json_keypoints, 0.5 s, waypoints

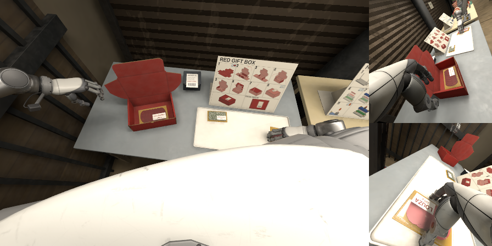R 220 -614 18, -2 4 -100, 48 88 3, 104, tips 9 -10 133, 25 108 136, 7 114 134, -11 112 131. L 553 292 280, 4 -13 -99, -31 94 -14, 49, tips 13 -18 134, 25 -84 135, 6 -84 135, -12 -84 131. Base. Head -14 65. Camera 112 -15 807, 41 -10 -91, -24 -97 0
{"right": {"points": [222.9, -619.2, 137.4, 190.8, -668.5, 15.9, 249.6, -559.7, 19.2], "thumb": [8.9, -9.6, 132.6], "index": [24.8, 107.9, 136.2], "middle": [6.6, 113.7, 134.5], "ring": [-11.0, 112.5, 130.9]}, "left": {"points": [547.5, 307.9, 398.5, 542.1, 324.4, 274.8, 563.3, 259.4, 284.5], "thumb": [13.3, -18.4, 133.6], "index": [24.9, -83.8, 135.4], "middle": [6.4, -83.5, 135.1], "ring": [-11.5, -84.2, 131.4]}, "base": [0.0, 0.0, 0.000], "head": [-0.243, 1.136]}

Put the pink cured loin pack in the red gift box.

{"right": {"points": [222.8, -619.5, 136.5, 194.8, -660.6, 15.1, 245.2, -567.4, 18.2], "thumb": [9.0, -4.3, 133.9], "index": [24.9, 110.4, 135.3], "middle": [6.6, 103.6, 135.6], "ring": [-11.0, 104.4, 131.3]}, "left": {"points": [547.5, 307.4, 398.7, 542.1, 324.3, 275.0, 563.4, 258.8, 284.7], "thumb": [12.9, -18.5, 133.6], "index": [25.1, -83.4, 135.3], "middle": [6.4, -83.4, 135.0]}, "base": [0.1, 0.0, 0.000]}
